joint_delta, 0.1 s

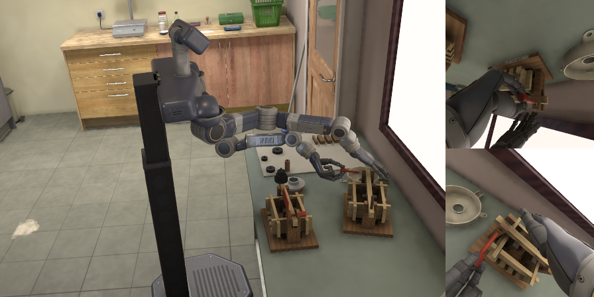R joints -25 78 84 60 -68 -60 -19, 668 -265 946, -11 3 -99, 95 -30 -12, 28, tips 56 104 74, 26 140 101, 4 153 102, -18 144 97, -39 121 88. L joints -45 40 19 60 9 -44 -169, 628 -186 932, 90 -43 -3, 24 44 86, 13, tips 15 -34 124, 24 -62 125, 7 -60 125, -10 -43 56, -22 -42 51. Torso joints 611. Base. Camera -118 -1617 1908, 15 87 -48, 98 -21 -7

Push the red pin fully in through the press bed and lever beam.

R557485480341472541602499t500500500i501503497m500499500l500502497 L500500500500500500500488t502486496i498510497m500505498r500500500l501501501 B500500500
